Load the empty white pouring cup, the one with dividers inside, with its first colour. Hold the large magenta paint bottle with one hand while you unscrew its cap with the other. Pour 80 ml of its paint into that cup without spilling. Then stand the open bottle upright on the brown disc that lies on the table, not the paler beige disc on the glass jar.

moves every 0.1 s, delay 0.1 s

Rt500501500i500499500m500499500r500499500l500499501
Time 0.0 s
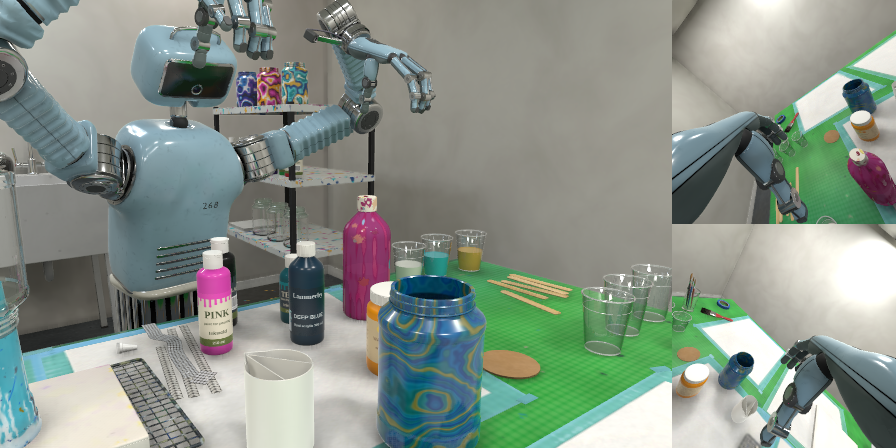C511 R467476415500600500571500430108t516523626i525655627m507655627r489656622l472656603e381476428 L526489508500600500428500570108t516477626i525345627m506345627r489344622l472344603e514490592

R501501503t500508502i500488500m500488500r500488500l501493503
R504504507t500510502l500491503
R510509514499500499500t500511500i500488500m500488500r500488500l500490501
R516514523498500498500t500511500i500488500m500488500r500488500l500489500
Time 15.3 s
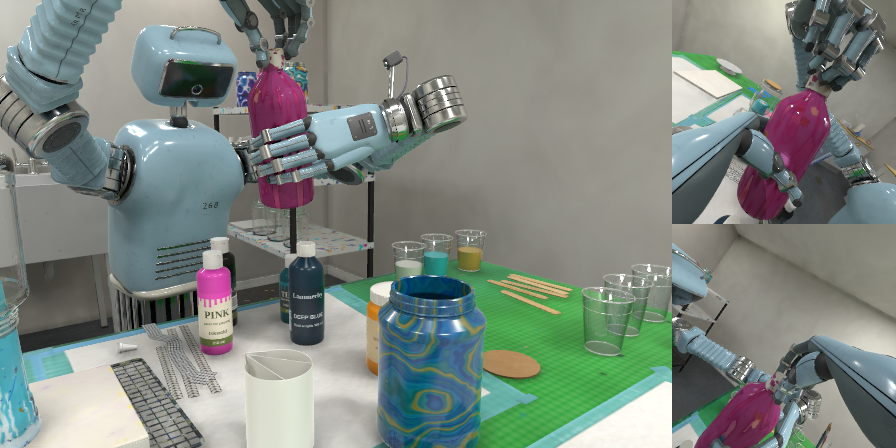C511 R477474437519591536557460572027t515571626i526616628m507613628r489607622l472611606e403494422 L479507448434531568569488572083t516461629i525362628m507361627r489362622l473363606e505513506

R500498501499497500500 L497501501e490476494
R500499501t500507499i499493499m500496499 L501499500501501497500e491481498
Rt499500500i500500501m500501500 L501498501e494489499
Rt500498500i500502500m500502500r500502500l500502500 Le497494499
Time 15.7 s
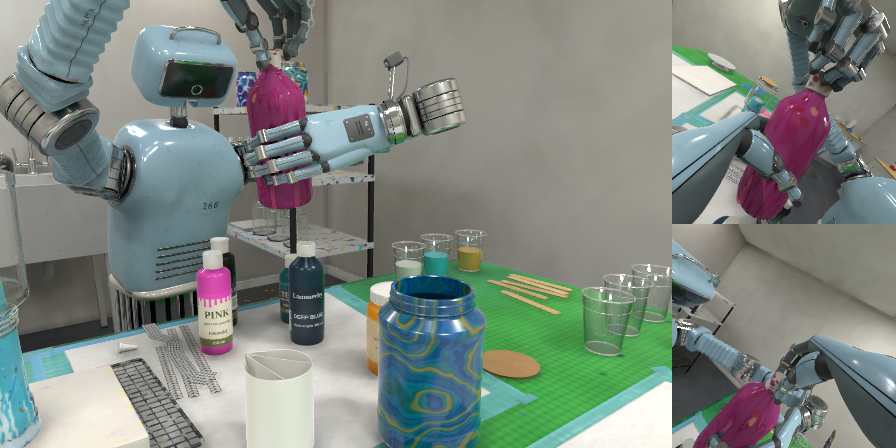C511 R477474437518591537553459575027t516571626i526616628m507613628r489607622l472611606e406493423 L479507448437531572572488568083t516461628i525362628m507361627r489361622l473363606e502506503

Rt500497500i500504500m500504500r500505500l500505500 L499499501
Rt500491501i500507499m500507499r500512500l500511500
Rt501490501i499506499m500505499r500511500l500510500
Rt501490501i499500499
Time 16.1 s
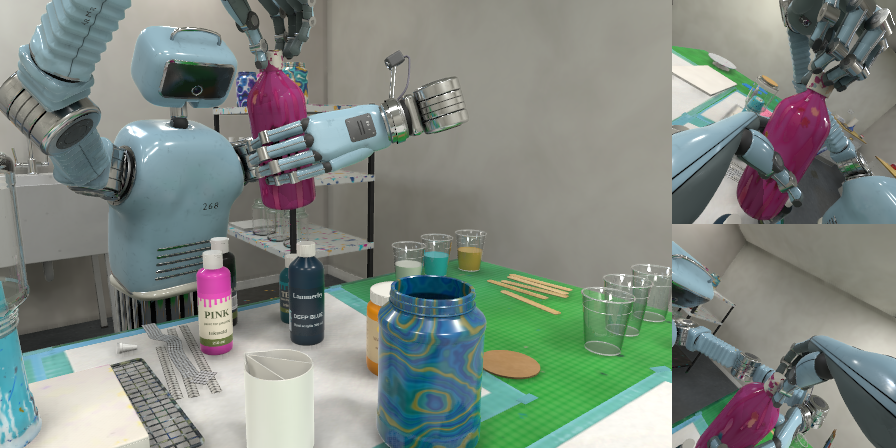C511 R477474437518591536553460575037t515566626i526620628m507617628r489613623l472616606e406493423 L479507448438531572572487568083t516461629i524362628m506361627r489361622l473363606e501505503

Rt501495500m499500499
Rt500499500
Rt500501500i500498500
Ri500499500
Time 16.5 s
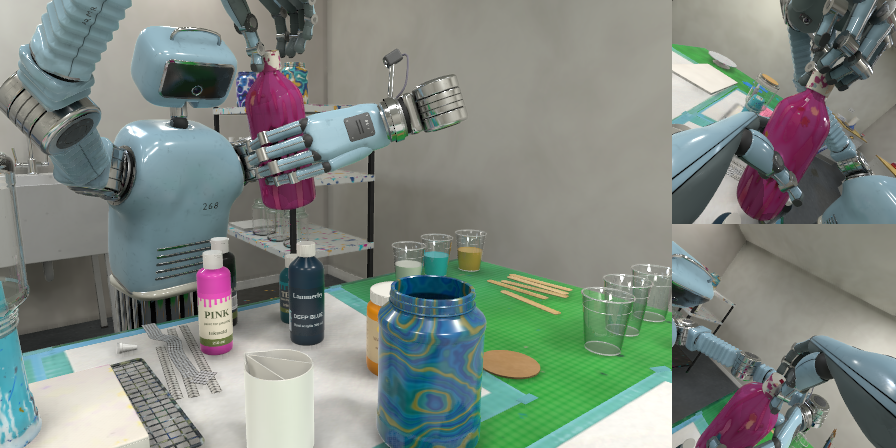C511 R477474437518592536553460575045t516558627i525619627m506620627r489620622l472622606e406493423 L479507448438531572572485568083t516461629i524362628m506361627r488362622l473363606e501504503

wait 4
R499499502
hold
hold
hold
R498502502498503502500 L500499501499495501500
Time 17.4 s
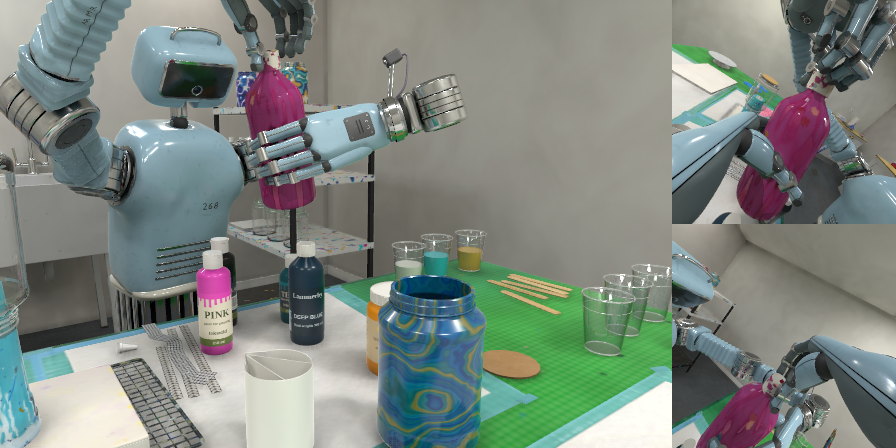C511 R477474437518592536554460575045t516558627i525619627m506620627r489620622l472622606e406493423 L479507448438531572572485568083t516461629i524362628m506361627r488361622l473363606e501504503

R497503504497508504500 L500499502499491501500e534510534
R498501505499513504500 L501498504499486499500
R497500503501517504500 L500497503498482497500e535513545
R497500501502519504500 L500498503498481497500e529516544
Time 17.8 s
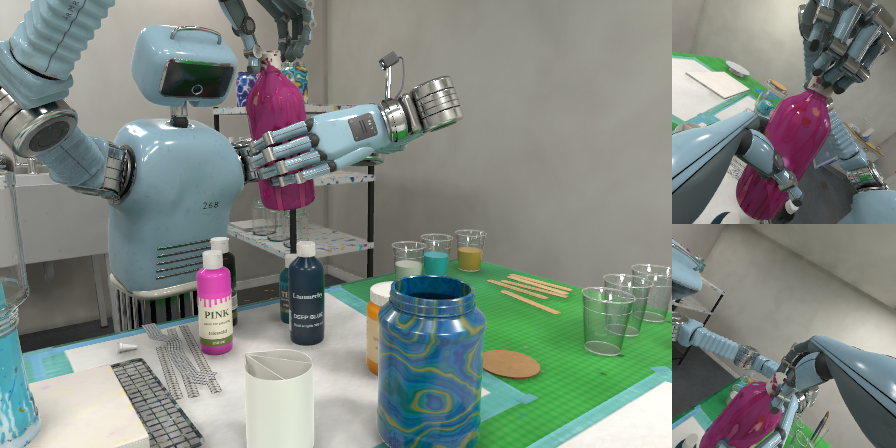C511 R476475438518593531566465567045t516558627i525619627m506620627r489620622l472622606e399494421 L479508448428532561561486578083t516461629i524362628m506361627r488362622l473363606e512507515

R498499501502519503500 L501497503498481497500e522516540
R498498502501519503500 L499496503498481496500e517515537
R498499502501519504500 L499497503498480496500e515508536
R499499502502518504500 L500497503498480496500
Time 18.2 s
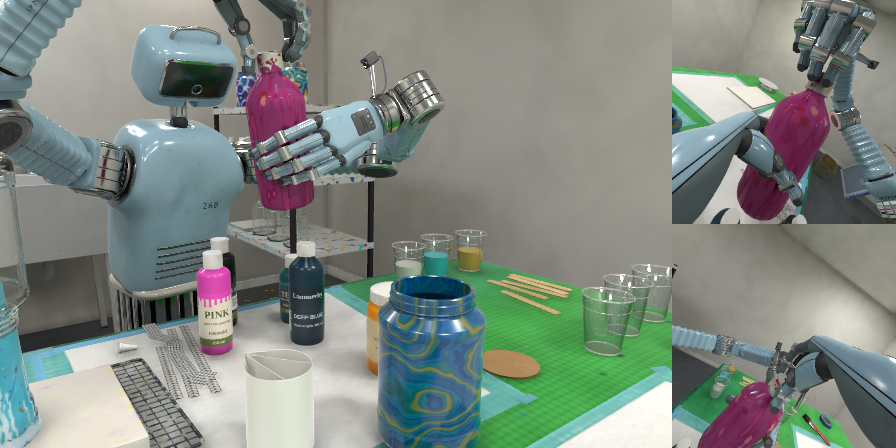C511 R476475438520594528584469544045t516558627i525619627m506620627r489620622l472622606e385494419 L478508448416538538535485592083t516461629i524362628m506361627r488362622l473363606e522514532

R499499503502518503500 L500497503498481496500
R499498503501519503500 L499497503498482496500
R498499502501519504500 L498497502498482496500
R499499502501518504500 L499498502498481496500
